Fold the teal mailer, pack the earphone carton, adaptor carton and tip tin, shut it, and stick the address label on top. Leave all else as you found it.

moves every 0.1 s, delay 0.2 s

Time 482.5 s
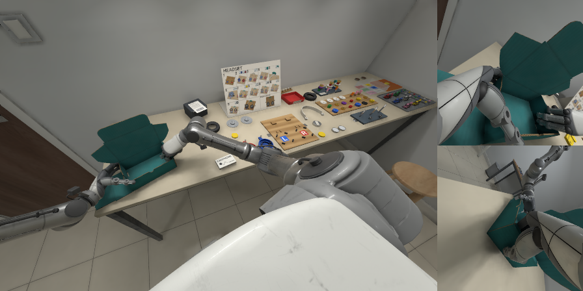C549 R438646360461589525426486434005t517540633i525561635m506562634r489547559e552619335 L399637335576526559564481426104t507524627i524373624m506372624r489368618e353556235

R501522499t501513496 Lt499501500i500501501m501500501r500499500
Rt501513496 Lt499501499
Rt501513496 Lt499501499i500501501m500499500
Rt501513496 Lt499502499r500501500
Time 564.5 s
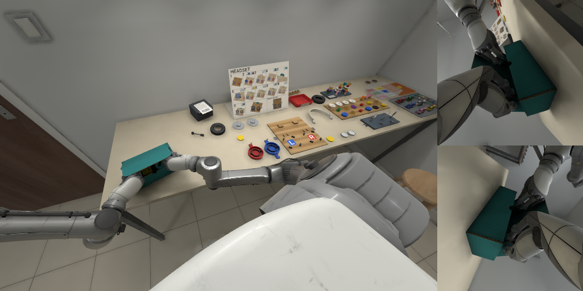C549 R443631352450527582414487451000t517541633i525555634m507557634r489547560e575623322 L406631327441527576424513436000t517461634i524447633m507447634r489453560e363551255

Rt497517493 Lt496482493e490534457
Rt497517493 Lt496482493m499506497e494535459
Rt496517493 Lt496482493e497529466
Rt496517493 Lt496482493
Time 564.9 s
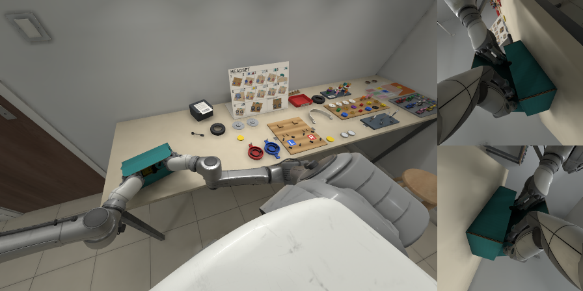C549 R443631353450527582414487451000t517541633i525555634m507557634r489547560e575623322 L406631327441527576424512436000t517461634i524447633m507446634r489453560e356565236

Rt496517493m499496498 Lt496482494
Rt496517493 Lt496482494
Rt496517493 Lt496482493
Rt496515494i499493497 Lt496484494i498507497m499505497
R500499500t498507498i499497499m500498500 L500499499t498493498i499503499m500502499
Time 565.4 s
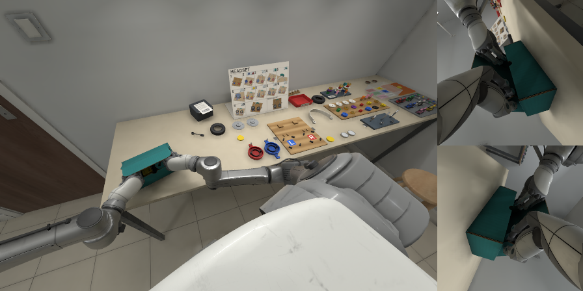C549 R443631353450527582414487451000t517541633i525555634m506557634r489547560e575623322 L406631327441527576424513437000t517461634i524447633m507446634r489453560e355572228

R500498500t500500501i499500500m501500500 Lt500501500i501500500m501500500
R501497501t500499500i500501500m500501500 L499498499500499500500i501500500m501500500
R501497501i500501500 L499497499i500499500m500499500
R502496499500500499500t500500499i500502500m500501500 L501496497499500500500t500499500i500498500
R504495496t500500499i500503500m500502500 L503495494t500501500i500497500m500498500
